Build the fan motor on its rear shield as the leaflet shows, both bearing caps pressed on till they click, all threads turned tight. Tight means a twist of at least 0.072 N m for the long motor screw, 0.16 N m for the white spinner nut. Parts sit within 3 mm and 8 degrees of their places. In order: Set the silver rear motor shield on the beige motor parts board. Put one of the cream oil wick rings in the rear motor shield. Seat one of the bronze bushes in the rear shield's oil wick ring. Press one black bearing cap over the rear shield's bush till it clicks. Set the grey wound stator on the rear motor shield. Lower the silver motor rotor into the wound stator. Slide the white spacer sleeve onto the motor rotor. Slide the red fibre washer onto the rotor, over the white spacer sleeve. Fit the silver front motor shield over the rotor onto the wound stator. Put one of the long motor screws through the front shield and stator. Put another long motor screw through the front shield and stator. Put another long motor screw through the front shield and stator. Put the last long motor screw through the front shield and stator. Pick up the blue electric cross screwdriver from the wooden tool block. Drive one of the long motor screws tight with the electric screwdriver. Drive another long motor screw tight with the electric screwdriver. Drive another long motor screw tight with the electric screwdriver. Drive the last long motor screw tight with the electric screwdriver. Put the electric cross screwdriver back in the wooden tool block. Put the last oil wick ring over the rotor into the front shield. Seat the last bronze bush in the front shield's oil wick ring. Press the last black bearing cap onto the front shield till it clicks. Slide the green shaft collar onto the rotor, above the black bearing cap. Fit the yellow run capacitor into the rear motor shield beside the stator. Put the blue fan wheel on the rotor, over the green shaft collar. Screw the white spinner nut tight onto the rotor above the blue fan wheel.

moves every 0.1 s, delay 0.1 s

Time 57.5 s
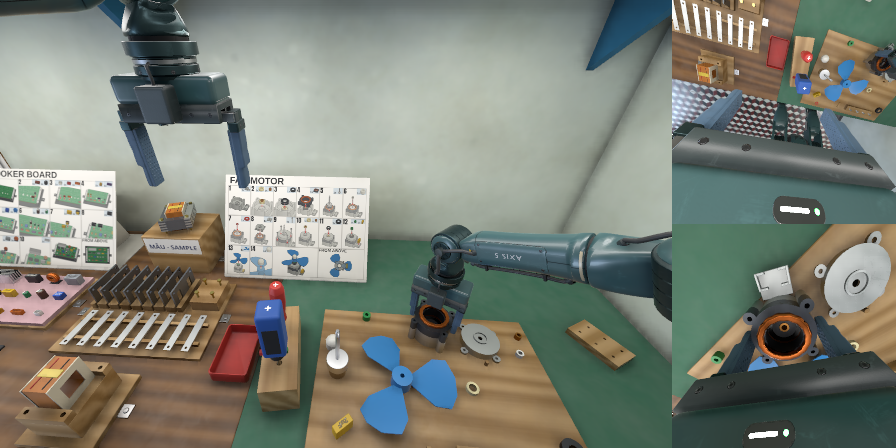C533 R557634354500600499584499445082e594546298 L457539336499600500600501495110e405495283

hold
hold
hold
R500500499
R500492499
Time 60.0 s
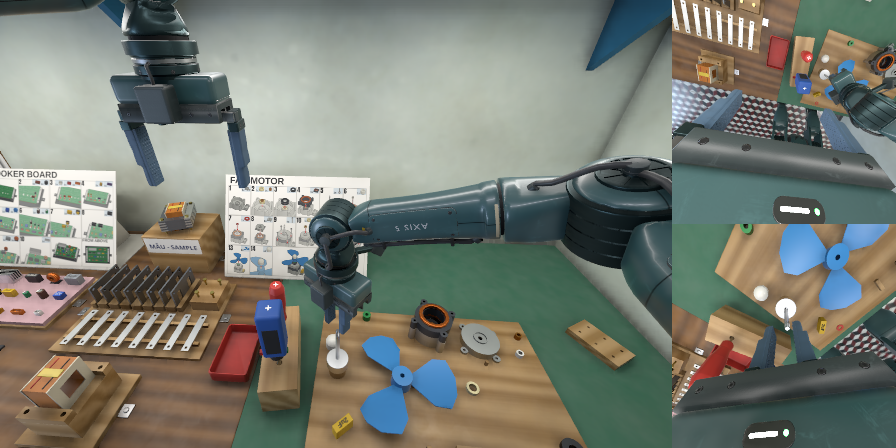C533 R502614332500600499574500433024e568534305 L457539336499600500600501495110e405495283

R501529501
R500518500
R500509500
R500504500
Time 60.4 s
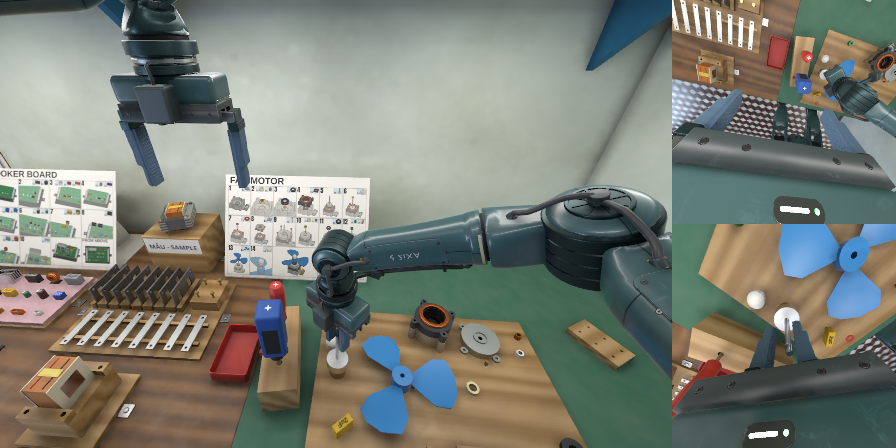C533 R502622332500600499574500433024e567538306 L457539336499600500600501495110e405495283

hold
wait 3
R500501499
R499503497
R499505496
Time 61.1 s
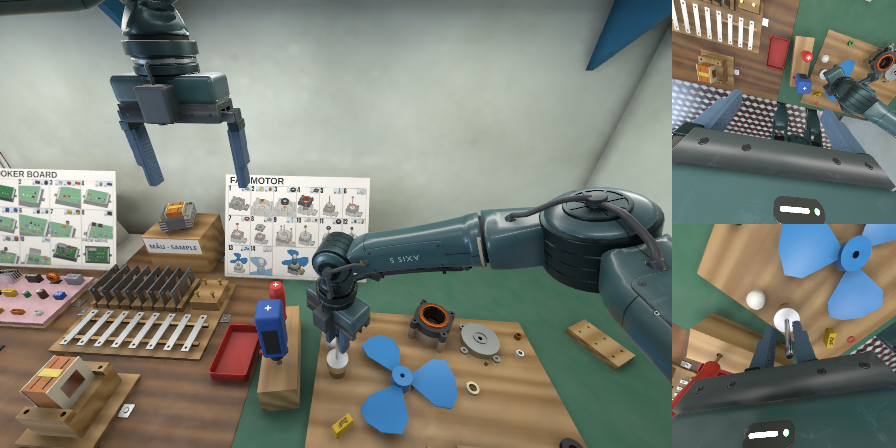C533 R502623332500600500574500433024e567539306 L457539336499600500600501495110e405495283

R500505496e498497500
R500503498e498496500
R499501500e499500500
hold
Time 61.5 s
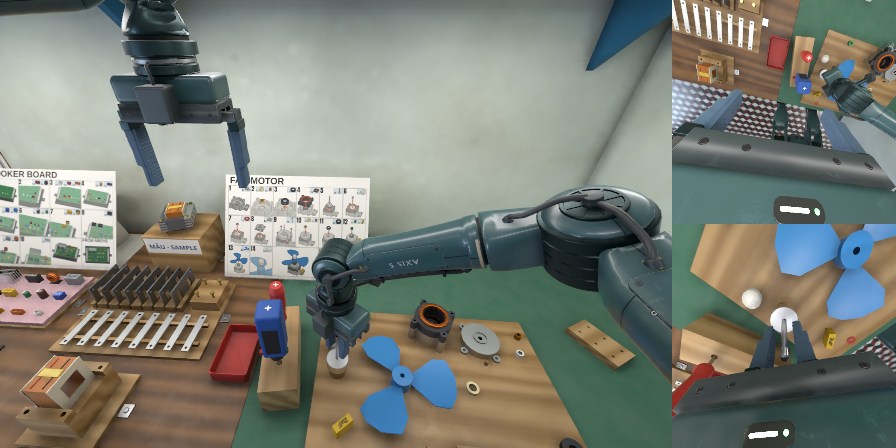C533 R502625330500600500574500433024e566539306 L457539336499600500600501495110e405495283

hold
hold
R500500500500500500476
hold
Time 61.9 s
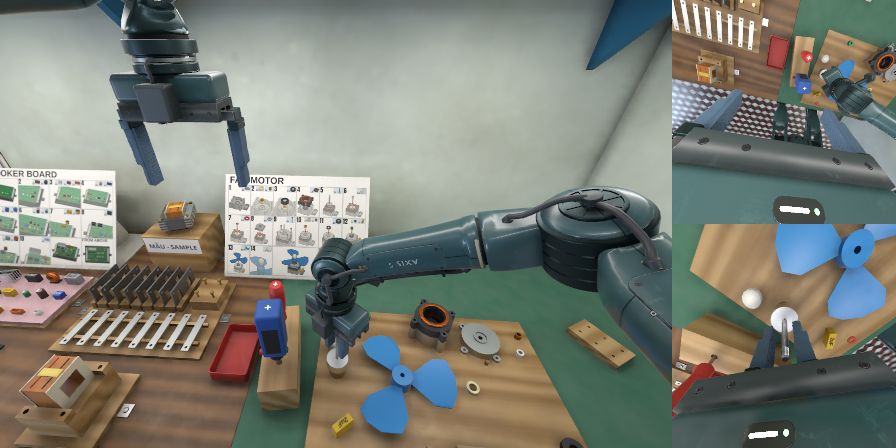C533 R502625330500600499574500433024e566539306 L457538336499600500600501495110e405495283

hold
hold
hold
hold
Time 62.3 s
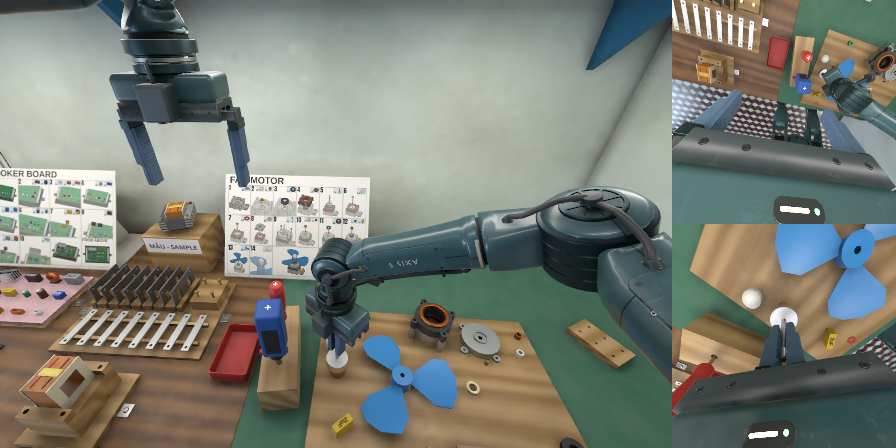C533 R502625330500600500574500433007e566539306 L457538336499600500600501495110e405495283

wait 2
R500491500
R501480500
R502470501
R506467502
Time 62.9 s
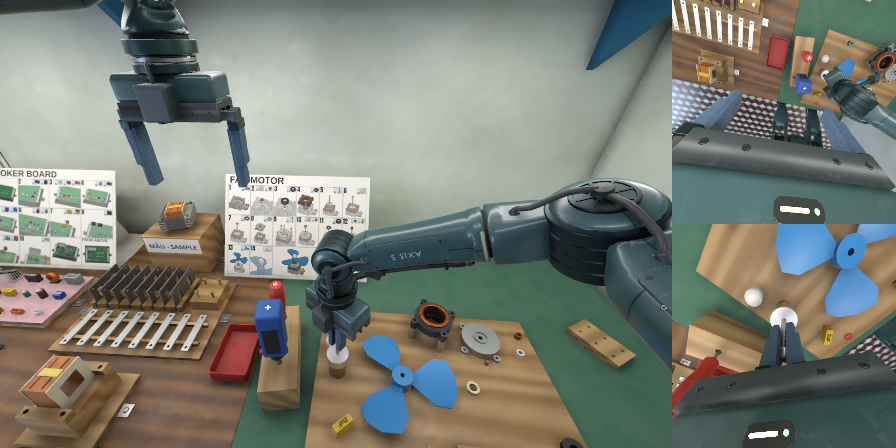C533 R502619330500600499574500433007e567537306 L457538336499600500600501495110e405495283

R523474509
R539483516
R548488520
R549489521
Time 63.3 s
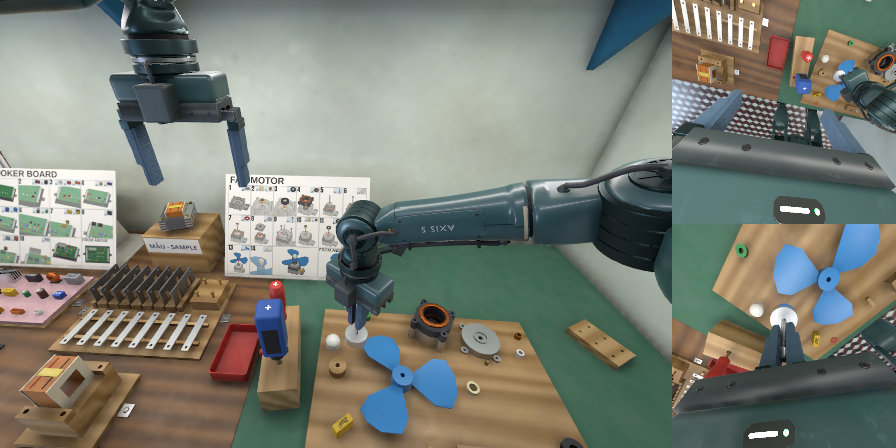C533 R514610335500600500574500433007e576531304 L457538336499600500600501495110e405495283

R548489520
R549489521
R549489521
R549489521
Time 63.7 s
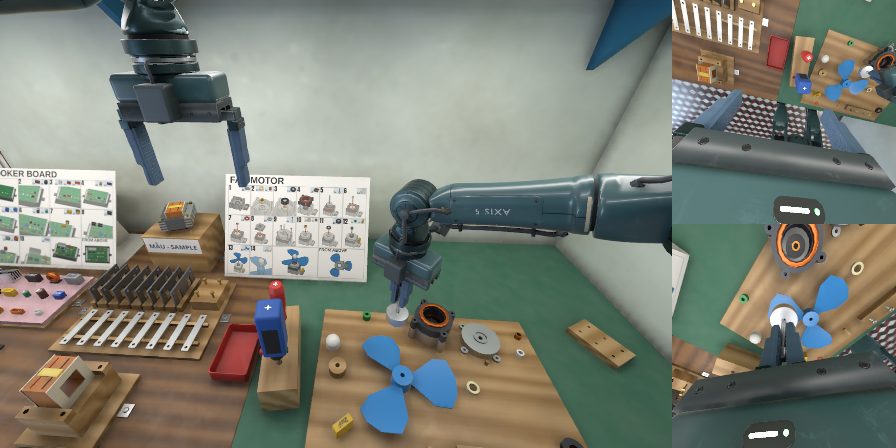C533 R535605344500600500574500433007e589529299 L457538336499600500600501495110e405495283

R547489520
R545492518500500500500
R530502512e508500496
R514513506e502505500
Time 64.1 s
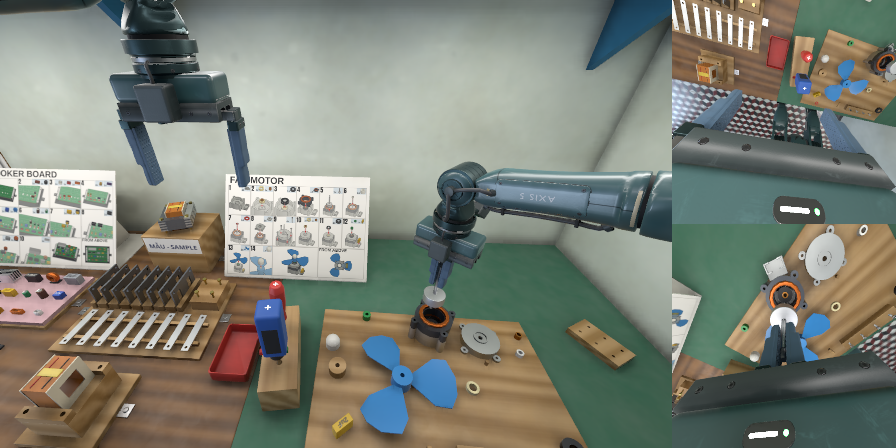C533 R555602353500600500574500433007e598530295 L457538336499600500600501495110e405495283

R503513502e499507502
R500508500e499503501
R499503500
hold
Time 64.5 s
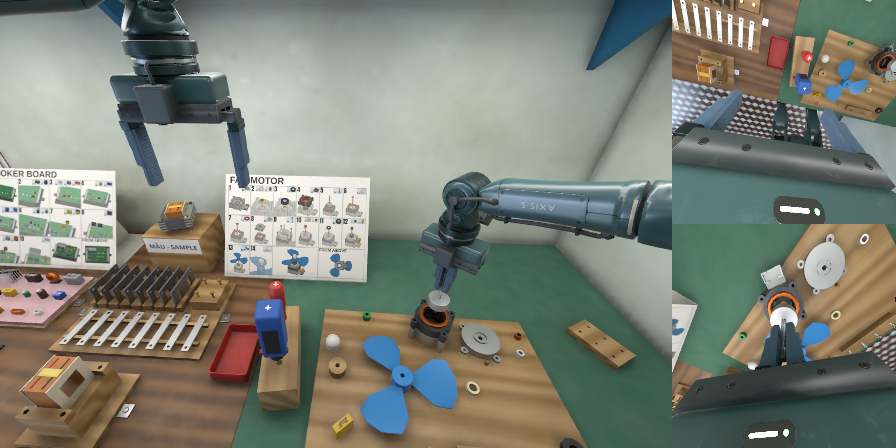C533 R556607354500600500574500433007e599532295 L457539336499600500600501495110e405495283

hold
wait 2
R500502500
R500507501
R500513501
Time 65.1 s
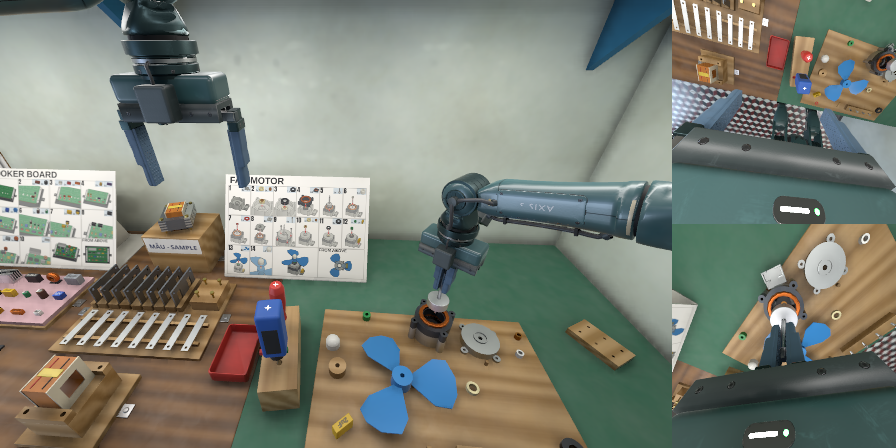C533 R556608354500600500574500433007e598532295 L457538336499600500600501495110e405495283

R500517500
R501515500
R501511500
R500506500
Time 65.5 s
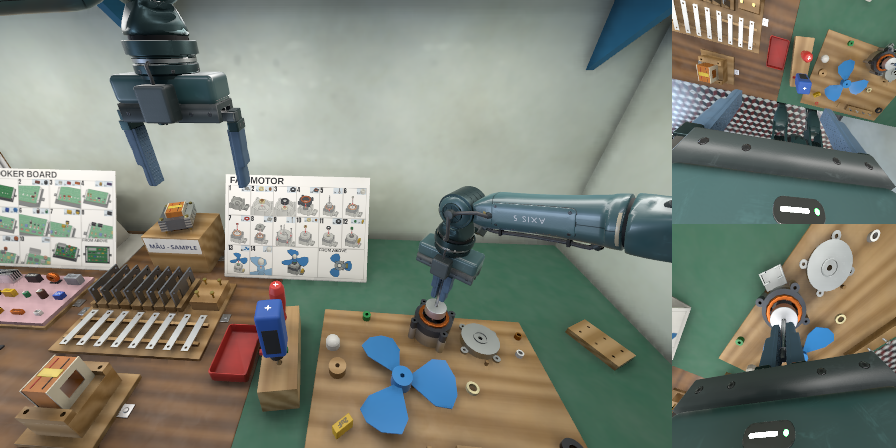C533 R556614354500600500574500433007e598535296 L457539336499600500600501495110e405495283

R499503500
hold
hold
hold
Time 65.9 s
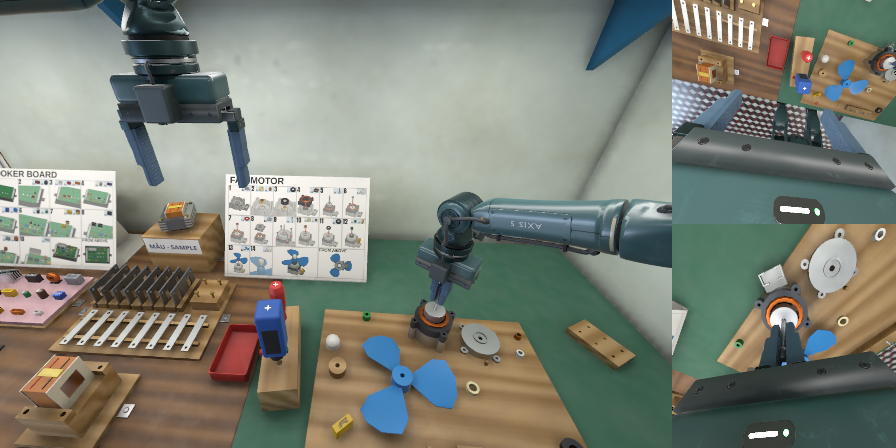C533 R556617354500600500574500433007e597536296 L457539336499600500600501495110e405495283

R500500500
R500502500
R500504500
R500505500
R500505500
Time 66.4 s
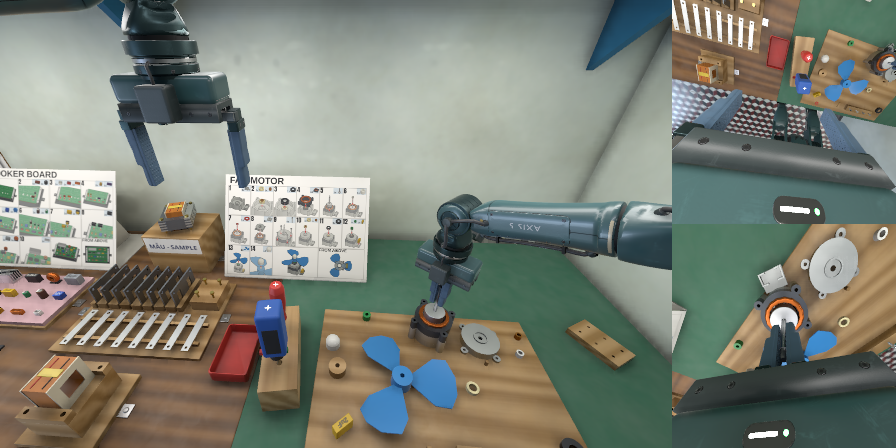C533 R556618354500600500574500433007e597537296 L457539336499600500600501495110e405495283

R500504500
R500504500
R500504500
R500504500
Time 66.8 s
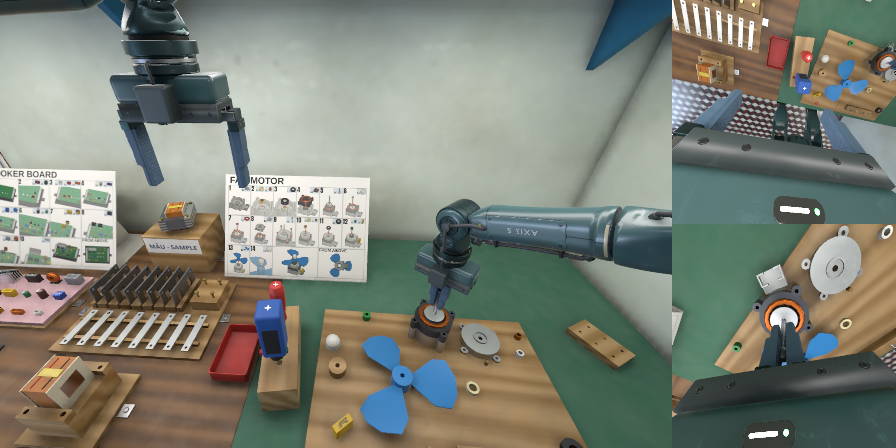C533 R556620354500600500574500433007e597538296 L457539336499600500600501495110e405495283

R500504500
R500505500
R500505500
R500503500
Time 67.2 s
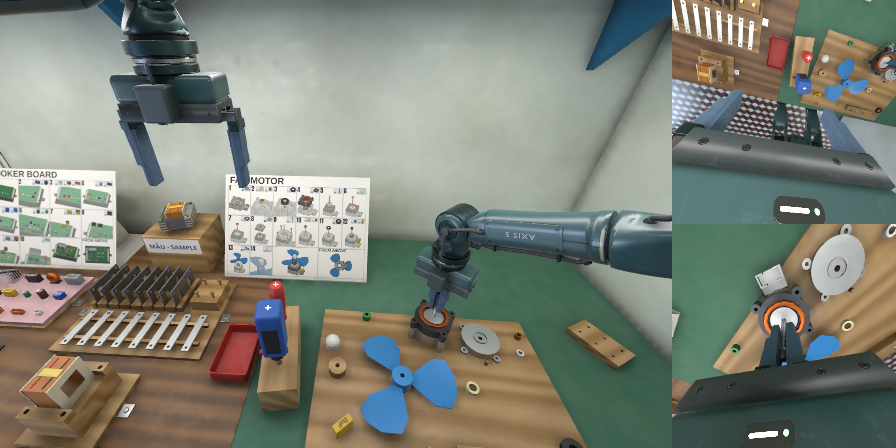C533 R556623354500600500574500433007e597540297 L457539336499600500600501495110e405495283

R500499500
hold
hold
hold
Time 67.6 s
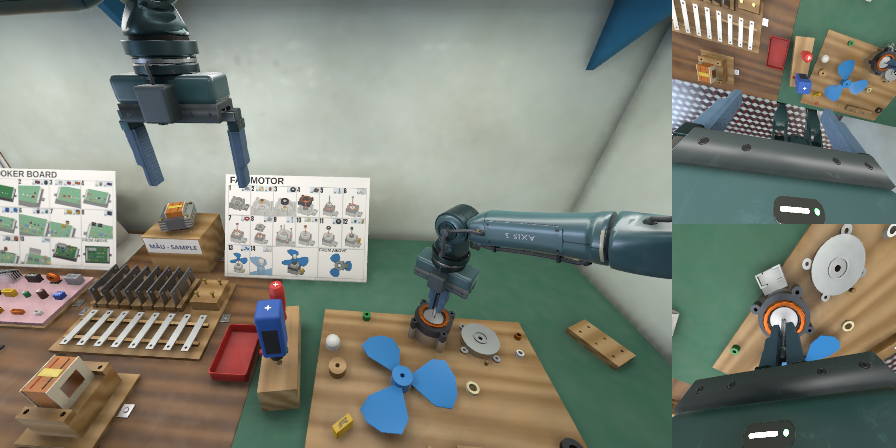C533 R556623354500600500574500433007e597540297 L457539336499600500600501495110e405495283

hold
hold
R500500500500500500515
hold
R500500500
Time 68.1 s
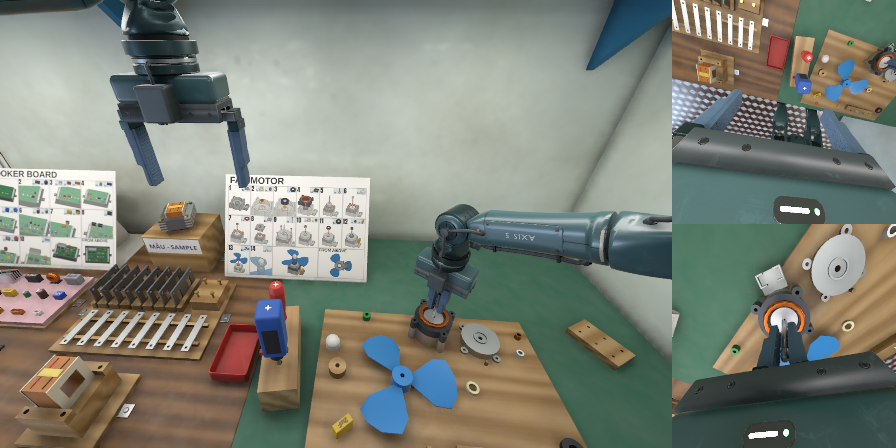C533 R556623354500600500574500433021e597540297 L457539336499600500600501495110e405495283

hold
R500498500
R500487500
R500474500
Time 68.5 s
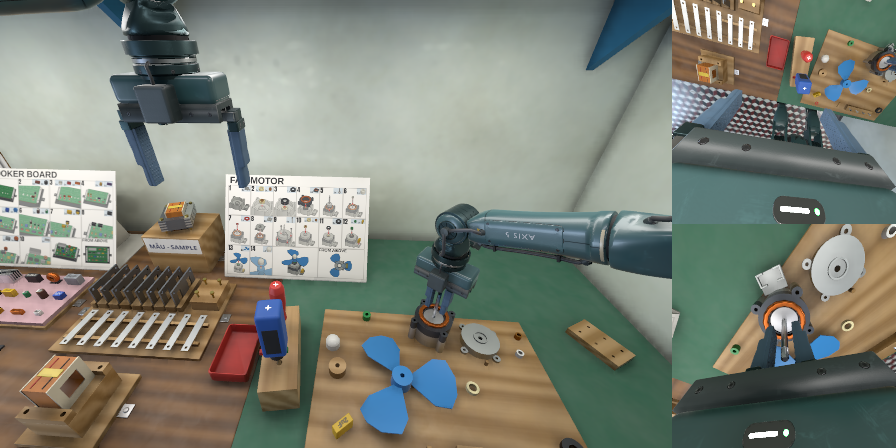C533 R556620354500600500574500433022e597538296 L457539336499600500600501495110e405495283

R500460499
R500454499500500500506
R505460498
R512473496
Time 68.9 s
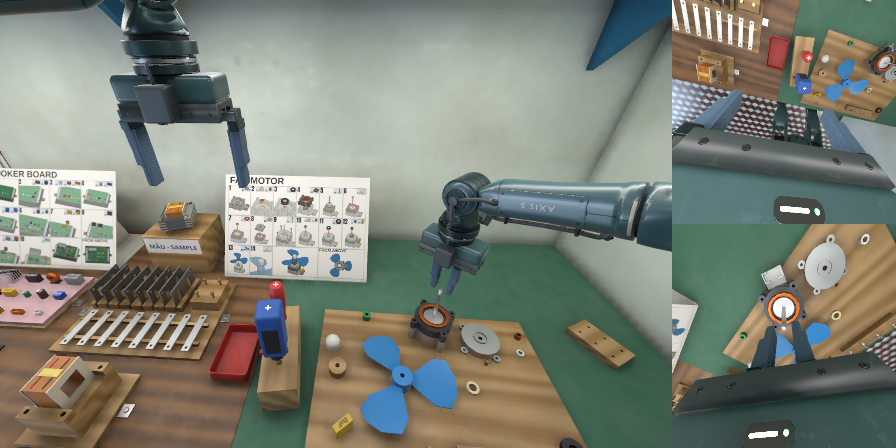C533 R557605354500600501574500433027e599532295 L457539336499600500600501495110e405495283

R522494493
R531512491
R537525489
R539529489
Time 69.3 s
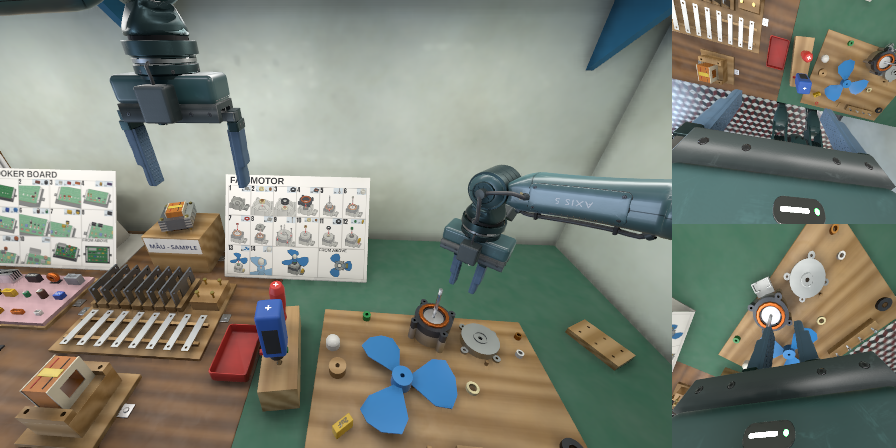C533 R567604351500600500574500433028e606530290 L457539336499600500600501495110e405495283

R539531488
R541532488
R540532488e516511485
R540531488
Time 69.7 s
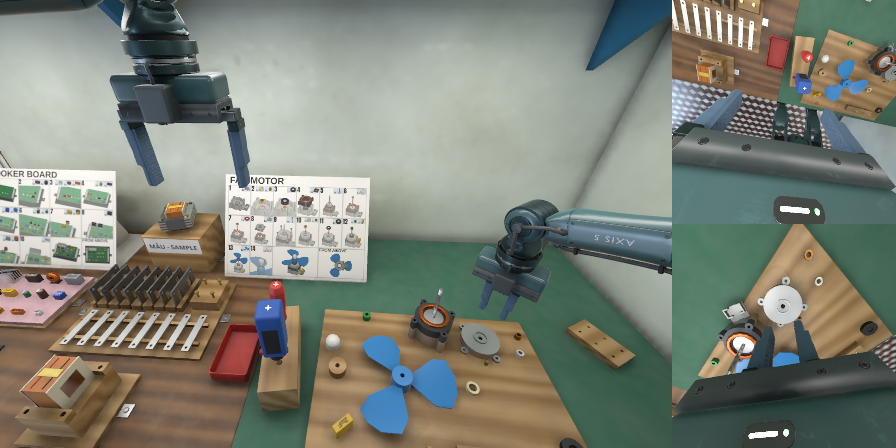C533 R584617345500600500574500433028e615536283 L457539336499600500600501495110e405495283

R539531488
R537531489
R524528494
R510523498
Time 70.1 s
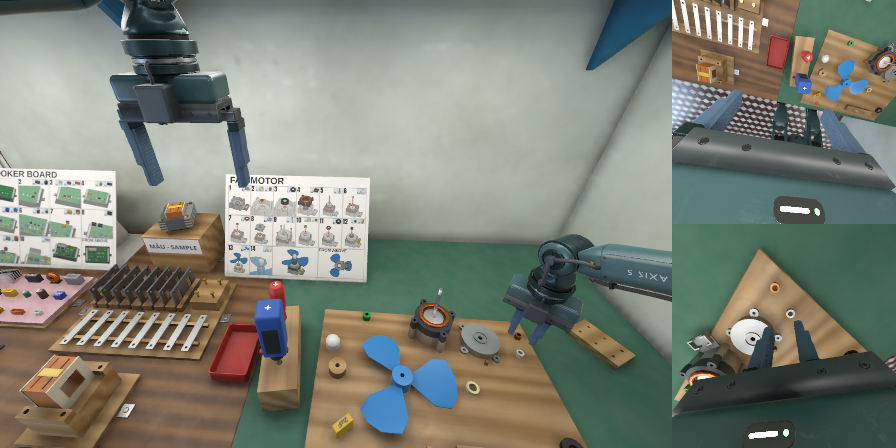C533 R601632340500600500574500433028e620543277 L457538336499600500600501495110e405495283

R502515500500500500500
R501509500
hold
hold
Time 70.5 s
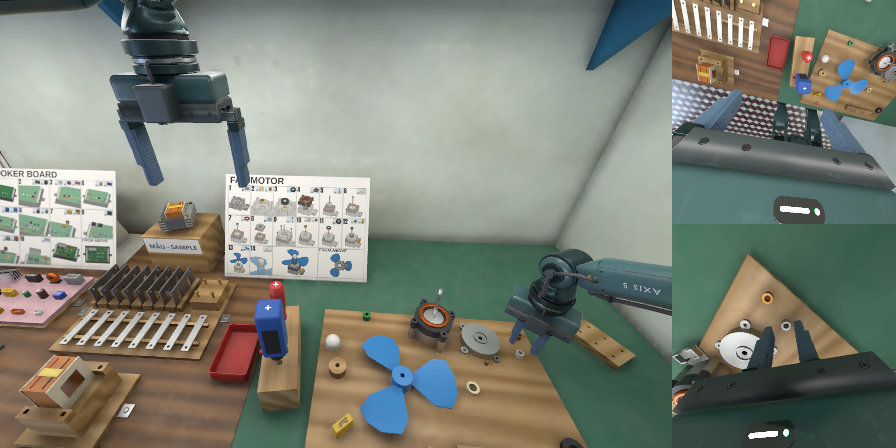C533 R602637340500600500574500433028e620545277 L457538336499600500600501495110e405495283

hold
R500500500
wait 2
R499504498
R499508497
R500511497
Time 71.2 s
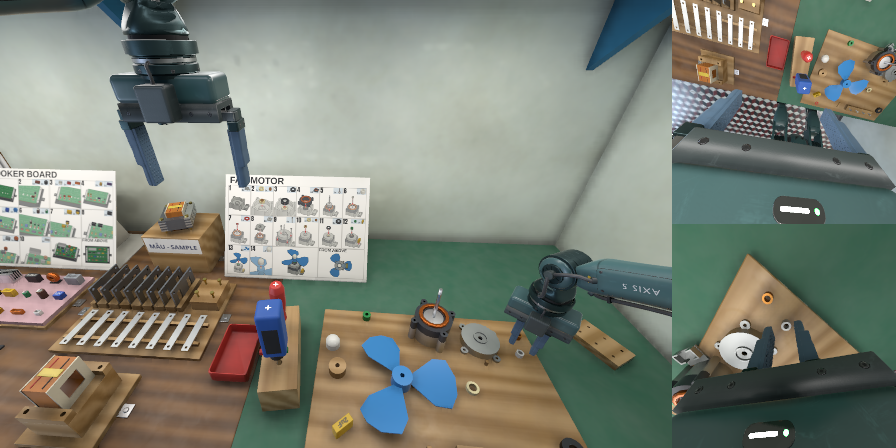C533 R602638340500600500574500433028e620546277 L457538336499600500600501495110e405495283

R500511499
R500508500
R500504500
hold
